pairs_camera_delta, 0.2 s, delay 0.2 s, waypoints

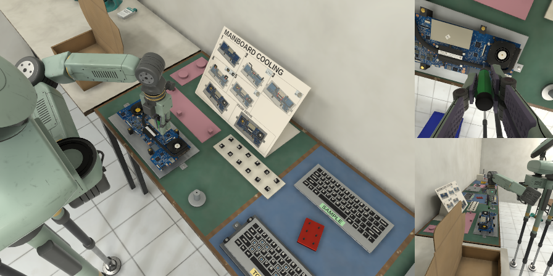R -155 -43 1058, 0 59 81, 84 43 -32, 20. Base. Camera 974, 0 -59 -81

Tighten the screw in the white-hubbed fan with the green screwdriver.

position x=+0 y=+1 z=+1 rotation rx=+0.2 ry=+32.8 rz=+44.9 grip=-20 | base forward=+0 left=+0 turn_left=+0.0
